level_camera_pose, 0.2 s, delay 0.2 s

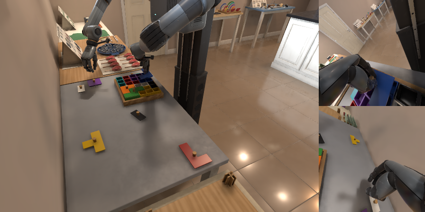R -412 511 1051, 0 100 0, -36 0 -93, 15, tips 16 31 123, 25 62 125, 6 62 125, -13 40 67. L -92 573 1146, -1 100 4, -20 4 -98, 5, tips 17 -35 123, 24 -56 124, 6 -57 124, -13 -42 57. Base. Camera 674, 0 61 80, 100 0 0
R397628513500600500464500407015t500500500i500500500m500500500r500500500 L477643536499600504480504402005t500500500i500500500m500500500r500500500 B500500500

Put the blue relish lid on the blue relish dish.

Rm500501500 L477647536499600504477504403000t501487496i499506498m500507497
